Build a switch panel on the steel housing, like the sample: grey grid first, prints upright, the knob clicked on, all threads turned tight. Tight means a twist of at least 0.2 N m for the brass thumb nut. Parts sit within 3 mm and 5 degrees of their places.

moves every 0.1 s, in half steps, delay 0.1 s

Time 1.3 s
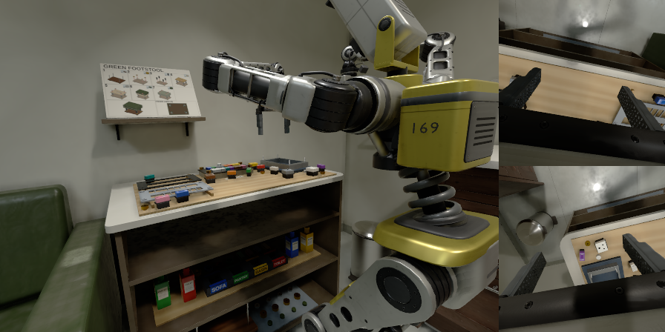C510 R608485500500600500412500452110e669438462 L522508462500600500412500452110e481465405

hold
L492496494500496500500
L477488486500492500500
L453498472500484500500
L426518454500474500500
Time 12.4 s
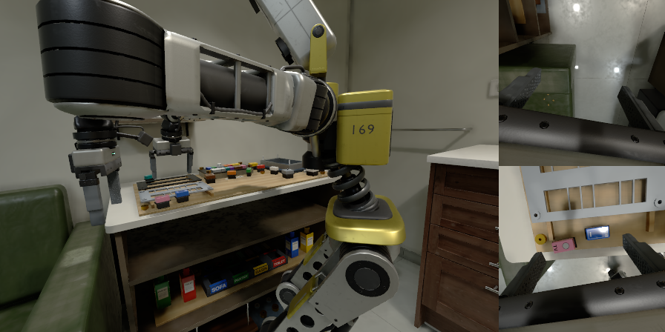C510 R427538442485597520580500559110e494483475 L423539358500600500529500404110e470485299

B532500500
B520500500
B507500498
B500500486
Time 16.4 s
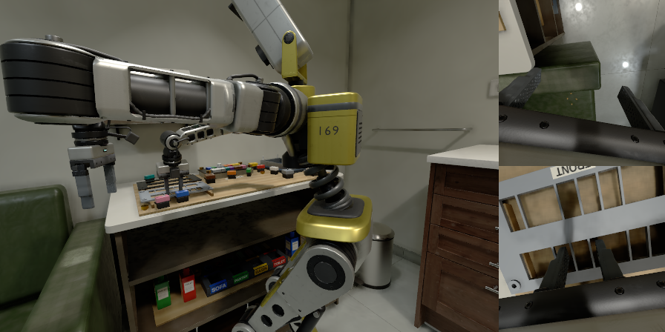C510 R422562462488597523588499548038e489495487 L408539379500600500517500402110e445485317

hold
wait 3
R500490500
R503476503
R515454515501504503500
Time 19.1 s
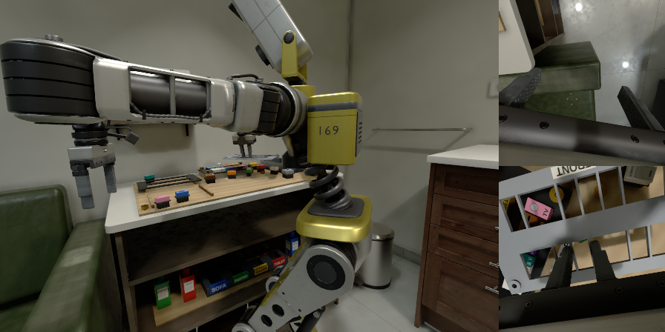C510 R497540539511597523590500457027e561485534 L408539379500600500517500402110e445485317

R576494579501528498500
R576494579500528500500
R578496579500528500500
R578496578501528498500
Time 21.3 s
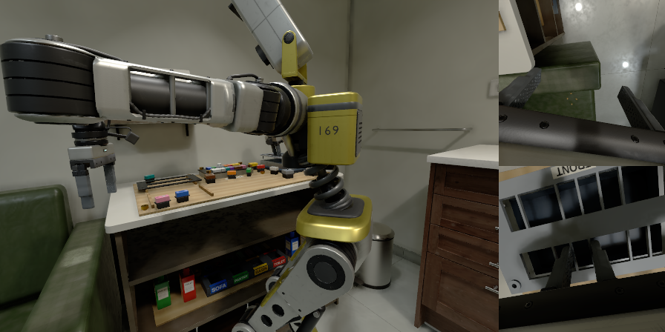C510 R541546584522597514554500416027e584490530 L408539379500600500517500402110e445485317

R500510500499500502500
R500510500
R501510498
R500510500
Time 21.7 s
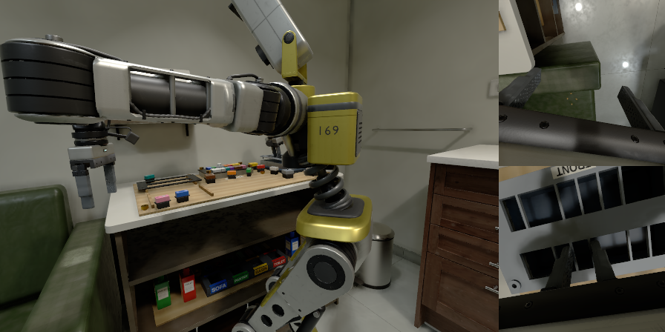C510 R541549584521597514554500416027e584490530 L408539379500600500517500402110e445485317

R500512500
R500512500
R500510500
R498510499
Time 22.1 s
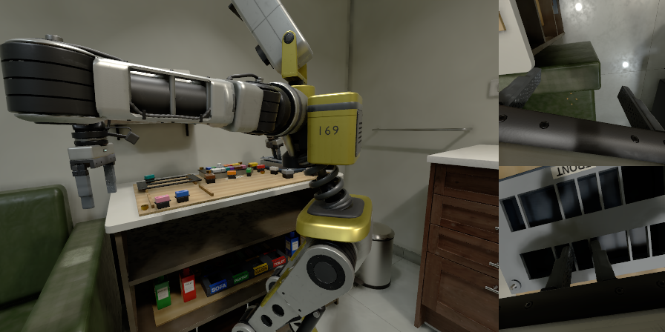C510 R541552584521597514554500416027e584491530 L408539379500600500517500402110e445485317

R498510499
R500508500
R500506500
R500504500
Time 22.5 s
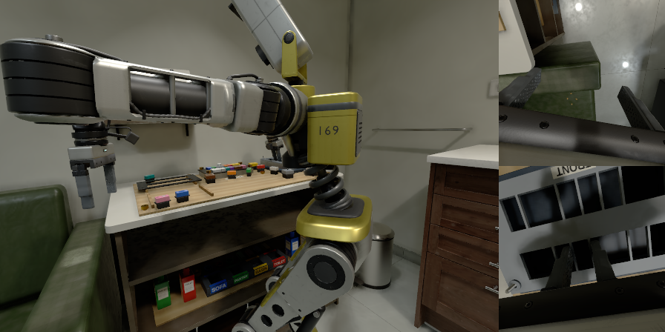C510 R541554584522597514554500416027e584491530 L408539379500600500517500402110e445485317

hold
R500502500
hold
R500500500500500500500
hold
hold
hold
R500500500500500500512
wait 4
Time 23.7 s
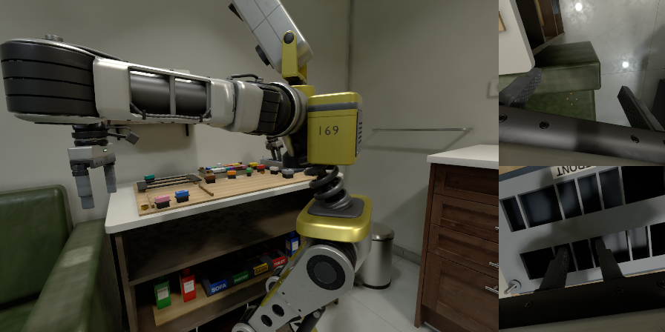C510 R541554584522597513554499416039e583491530 L408539379500600500517500402110e445485317

R500496500
R500488500
R500472500
R500458500
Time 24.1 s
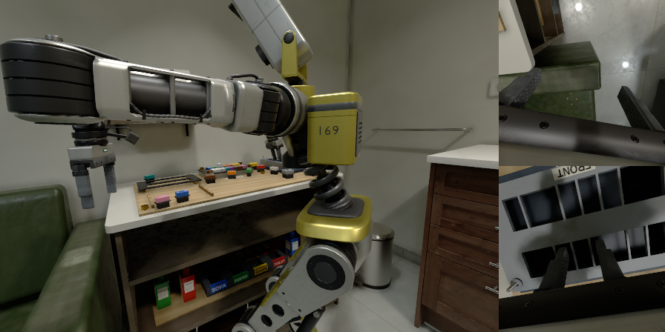C510 R541552584522597513554499416039e584491530 L408539379500600500517500402110e445485317

R496448500500492500500
R488444502499478502500
R479456504498456504500
R468476504496434505524
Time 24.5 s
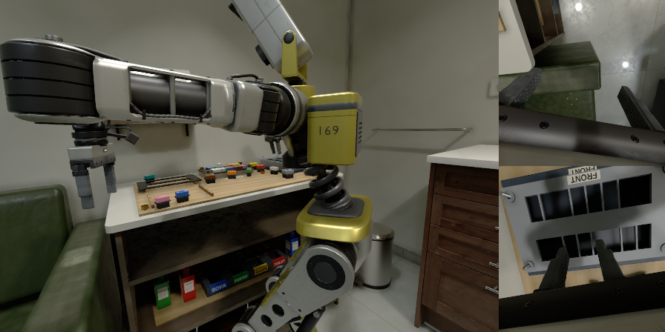C510 R539541584519597515563500423039e584490530 L408539379500600500517500402110e445485317

R462490504494422504500
R460498503494420504500
R460500503493420501500
R460500503493420501500
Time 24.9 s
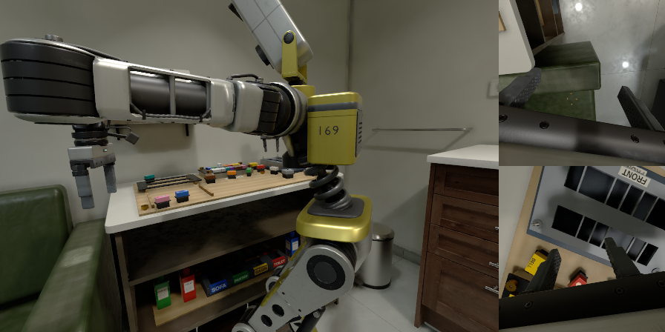C510 R531539585506598518595500469063e584489530 L408539379500600500517500402110e445485317

R461502501493418501500
R463502500494418500500
R463500500494420498500
R463500500493420497500e468492509 Le499500502
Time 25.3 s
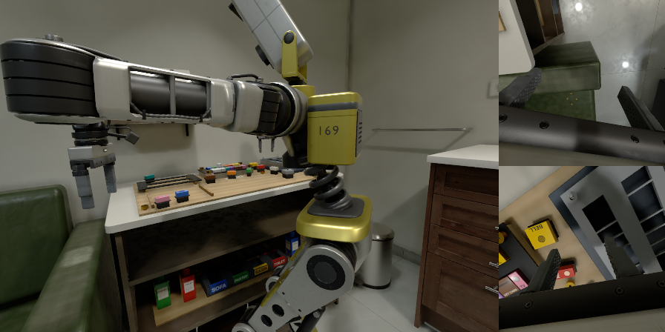C510 R523539585496599514596500529063e581489531 L408539379500600500517500402110e445485317

R463502500493420497500e462490508
R465502501495418496500
R465506501496418494500
R465512501496420494500
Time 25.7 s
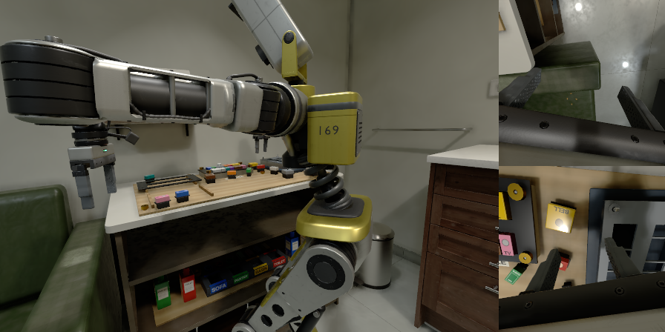C510 R515540585493600506562500578063e573488533 L408539379500600500517500402110e445486317

R465514501498420495500
R467514502499418493500
R469516502499420493500
R469522502500424494500
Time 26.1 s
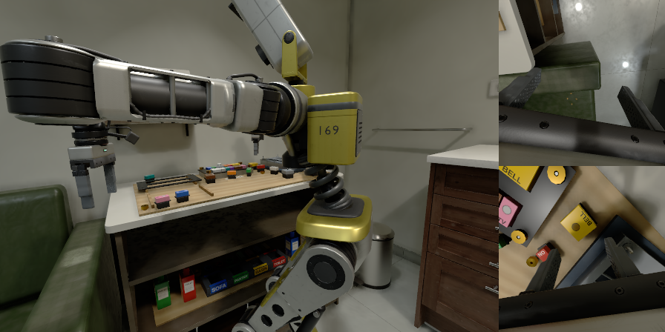C510 R508542585496600501514500599063e562489534 L408539379500600500517500402110e445485317

R476530501502438494500
R485536500502458496500
R493528501501478498500
R497512501
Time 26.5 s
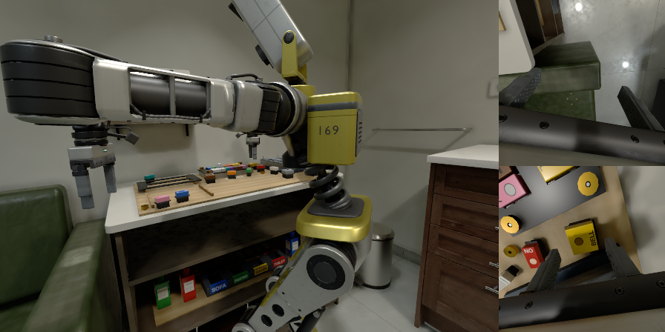C510 R503549586500600500468500595063e554491534 L408539379500600500517500402110e445485317

hold
R500500500
hold
R502508501
R501522503
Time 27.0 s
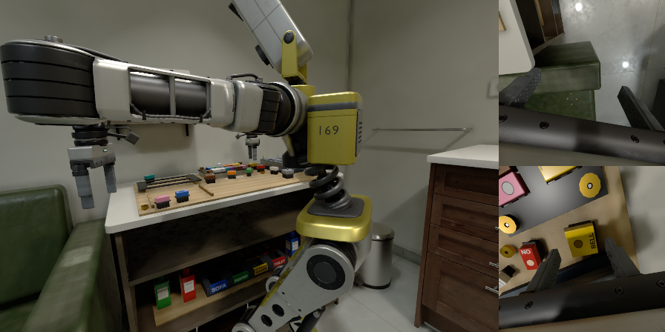C510 R503550586500600500466500594063e553491534 L408539379500600500517500402110e445485317

R501532503
R500534500
R500530500
R500522500
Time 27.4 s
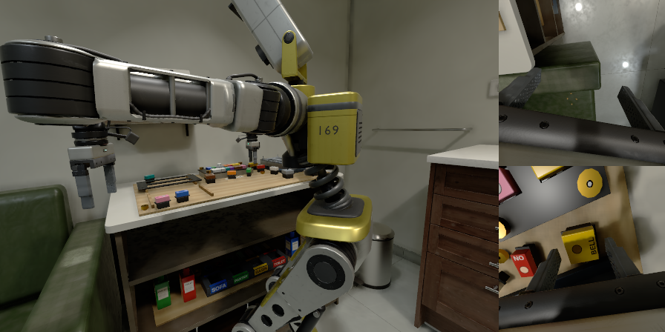C510 R503556586500600500466500594063e553494534 L408539379500600500517500402110e445485317

R500512500
R500504500
hold
R500500500500500500460
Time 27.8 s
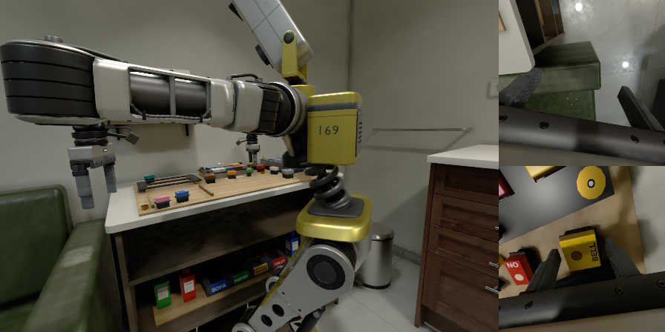C510 R503559586500600500466500594063e552495534 L408539379500600500517500402110e445485317

R500500500500500500460
R500500500500500500460
R500500500500500500490
R500500500500500500490
R500500500500500500490
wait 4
R500490500
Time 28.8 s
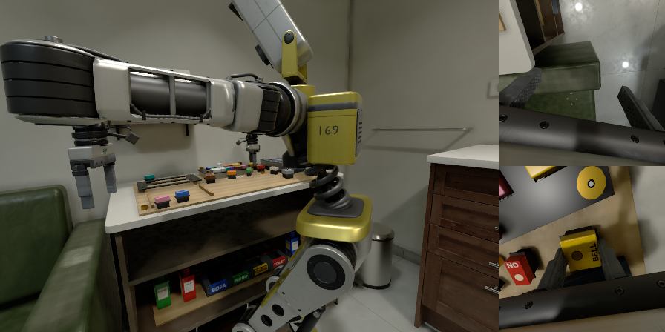C510 R503559586500600500466500594043e552495534 L408539379500600500517500402110e445485317

R502478501500502500500
R511454505499516502500
R523432507499532502500
R540416514500554500500
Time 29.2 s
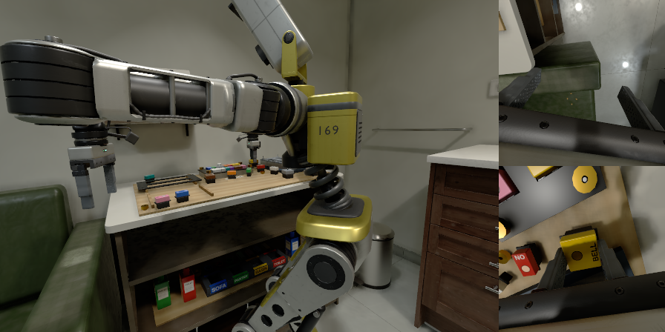C510 R505552587500600500474500597043e554493534 L408539379500600500517500402110e445485317

R553412519501572498500
R559428520498580499500
R561450521498582499500
R562476523500584500500
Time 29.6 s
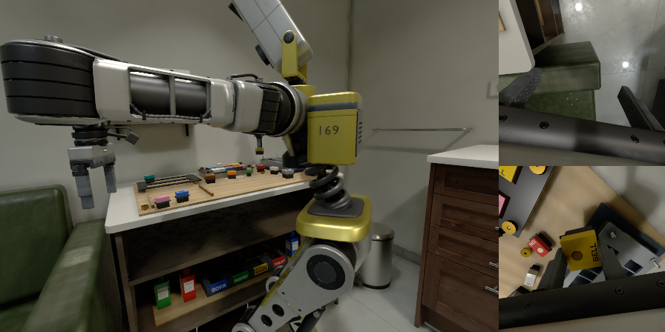C510 R516535590500600500527500596043e560487534 L408539378500600500517500402110e445485317

R560496522500582500500e530494495
R557516519500578500500
R549528518501568498500
R530530510501542498500
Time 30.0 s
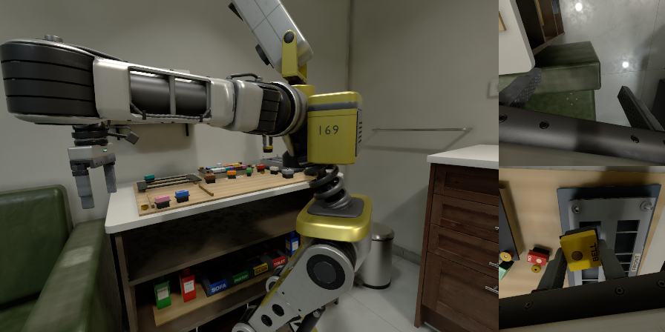C510 R529536595500600500576500565043e566486534 L408539379500600500517500402110e445485317

R511522505500516500500
R502512501500504500500
hold
hold
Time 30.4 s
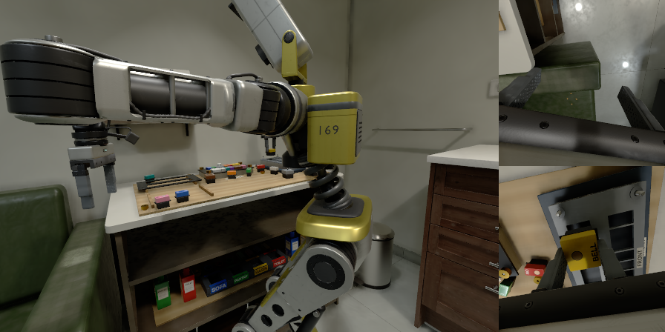C510 R531540596500600500584500554043e568488534 L408539379500600500517500402110e445485317

hold
R498506499
R498516499
R498524499
R498528499
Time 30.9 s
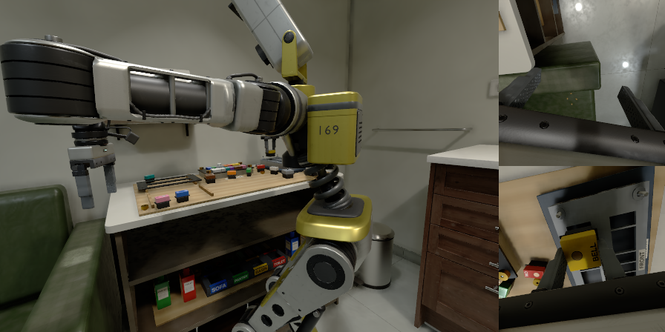C510 R531542596500600500584500554043e568488534 L408539379500600500517500402110e445485317

R498528499
R500526500
R500524500
R500524500
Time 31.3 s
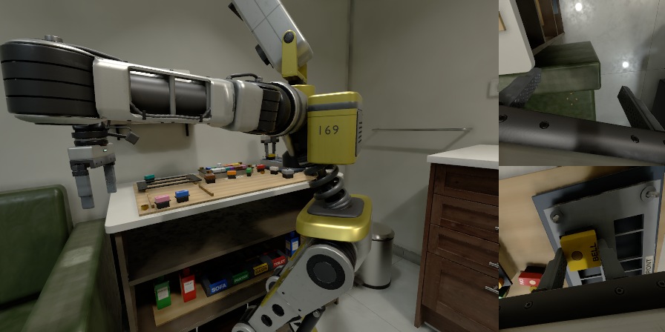C510 R531547596500600500584500554043e567490534 L408539379500600500517500402110e445485317

R500518500
R500512500
R500506500
hold
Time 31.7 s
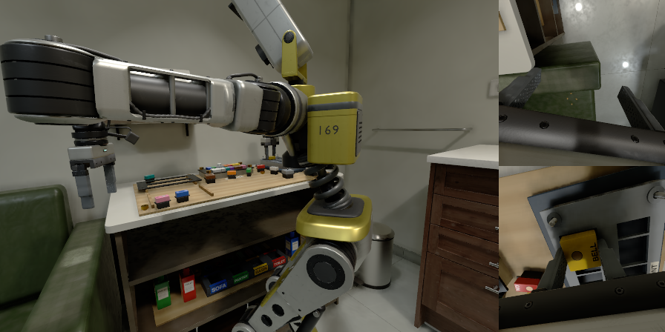C510 R531551596500600500584500554043e567492534 L408539378500600500517500402110e445485317

hold
R500500500
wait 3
R500500500500500500510
hold
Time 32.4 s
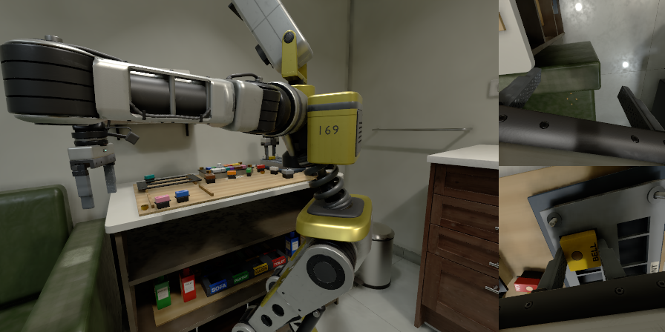C510 R531551596500600500584500554045e567492534 L408539379500600500517500402110e445485317

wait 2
R500498500
R500490500
R500476500
R497460497502498501500
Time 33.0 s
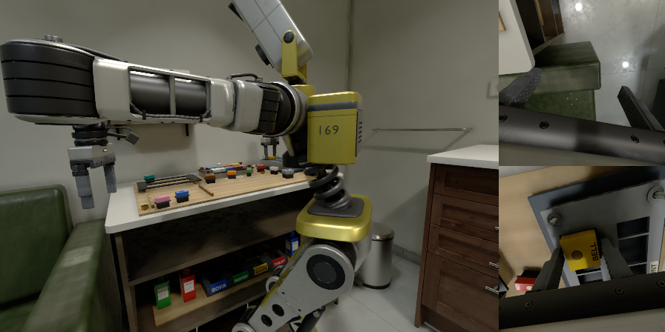C510 R531550596500600500584500554053e567491534 L408539379500600500517500402110e445485317

R488452482502494501500
R469458455503486503500
R450470427507480505500
R436486409508474507500
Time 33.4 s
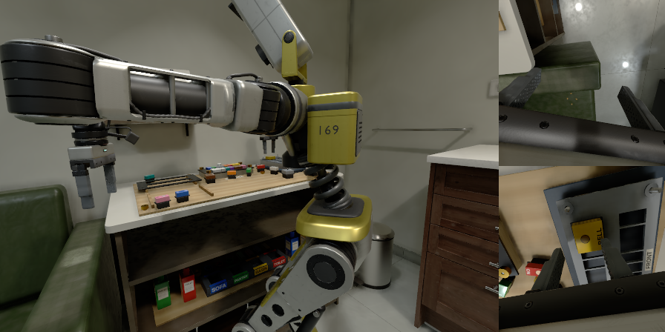C510 R528542591499600502581500558053e572489533 L408539379500600500517500402110e445485317

R430496398508470507489
R427502394508470507500
R427504394505470509500
R427506394504470510500
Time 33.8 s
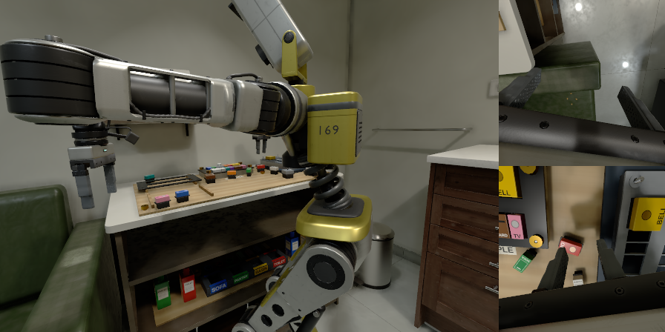C510 R515539573494600507569499572042e580489531 L408539379500600500517500402110e445485317

R425506393504468510500
R425504393504468510500e475494507 Le499500502
R425504393504470510500
R425502393504470510500
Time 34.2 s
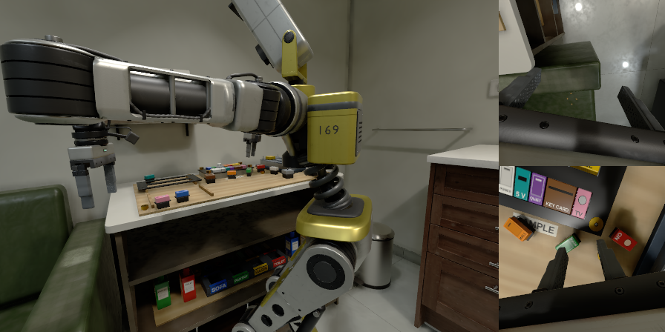C510 R497540548484598509548500587042e577489532 L408539379500600500517500401110e445485317

R427504394503470510500
R427504394502470512500
R427504394502470512500e433498505 Le499500502
R426502392502468512500e425496504
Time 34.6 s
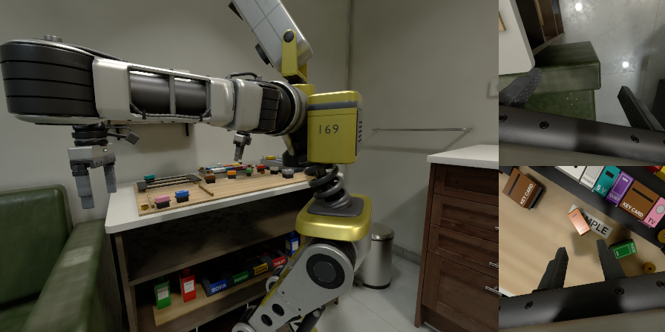C510 R481541525474596508528500596042e566490534 L408539379500600500517500402110e445485317

R426500392501468513500e418502499
R427502392501470513500e414506493
R427504392499470513500e410504487
R427504392500470511500
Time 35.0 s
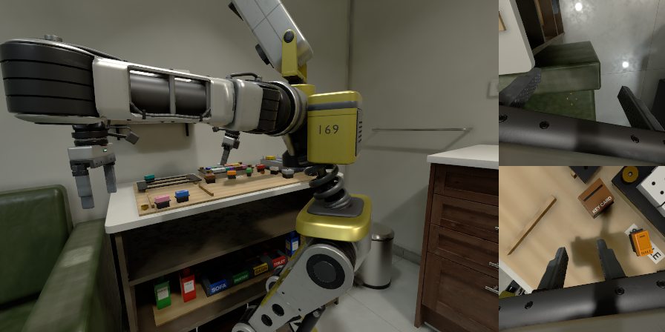C510 R465541501465594502505500600042e548490534 L408539379500600500517500402110e445485317

R427502392499470513500
R428502391497470512500
R428502391497470512500
R428502391497470512500e417508455
